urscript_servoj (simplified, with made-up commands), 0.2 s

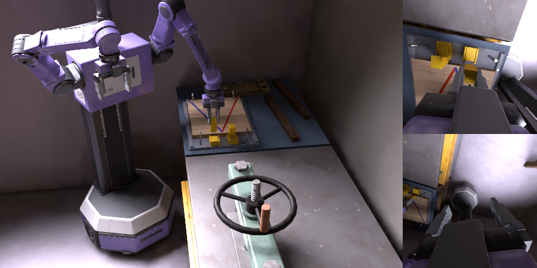R joints 152 31 55 83 3 -126 84, 470 -186 460, 0 0 -100, 0 -100 0, 94. L joints 154 -5 -14 129 49 -30 -71, 414 295 121, 13 -8 -99, -51 -86 0, 27. Torso joints 646. Base. Camera 1719 -731 1197, -66 49 -57, 60 80 -1
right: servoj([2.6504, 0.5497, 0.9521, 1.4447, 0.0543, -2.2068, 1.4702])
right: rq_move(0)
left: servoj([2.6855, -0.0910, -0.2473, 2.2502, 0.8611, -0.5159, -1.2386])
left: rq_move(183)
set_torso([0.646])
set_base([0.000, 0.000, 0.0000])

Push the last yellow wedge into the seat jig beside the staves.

left: servoj([2.6096, -0.1548, -0.2436, 2.1873, 0.8551, -0.5731, -1.1514])
left: rq_move(255)
set_base([0.000, 0.000, 0.0003])
